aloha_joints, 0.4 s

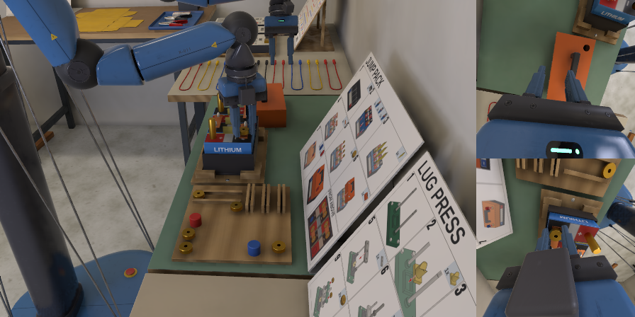R joints -11 14 89 0 -103 85, 516 -131 118, 0 0 -100, -96 -27 0, 25. L joints 9 37 57 24 -98 81, 636 218 161, -2 -41 -91, -100 4 0, 40. Torso joints 843. Base. Camera 513 -1028 570, -1 86 -51, 100 -1 -4
[0.165, 0.645, 0.993, 0.415, -1.716, 1.414, 0.43, -0.190, 0.251, 1.549, 0.002, -1.798, 1.488, 0.26, 0.843, 0.000, 0.000, 0.000]

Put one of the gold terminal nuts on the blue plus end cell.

[0.165, 0.648, 0.989, 0.415, -1.715, 1.413, 0.43, -0.194, 0.250, 1.544, -0.002, -1.792, 2.345, 0.13, 0.843, 0.000, 0.000, 0.000]
